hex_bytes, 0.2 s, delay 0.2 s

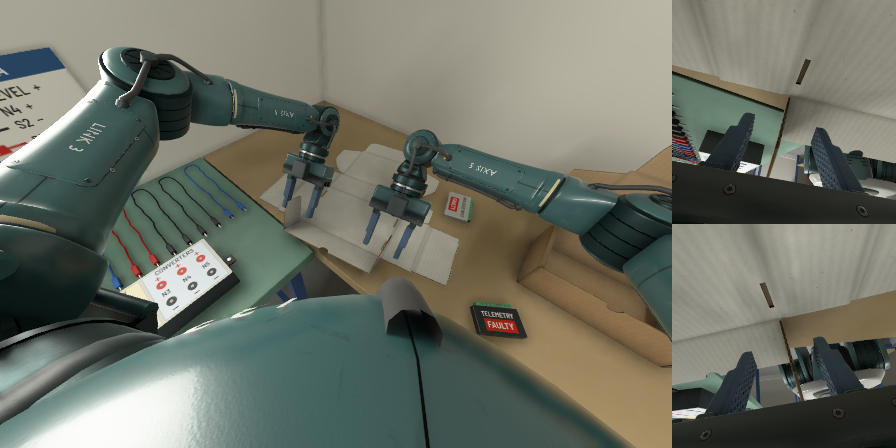R 101 410 265, -32 79 -53, 86 1 -50, 60. L -94 411 377, -31 79 -53, 87 1 -50, 60. Base. Head 14 52. Camera 460, 0 78 62, 100 0 0

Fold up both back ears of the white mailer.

9C58A4702835ACD7EA74F9C87617007B6ACE804756800800800800800
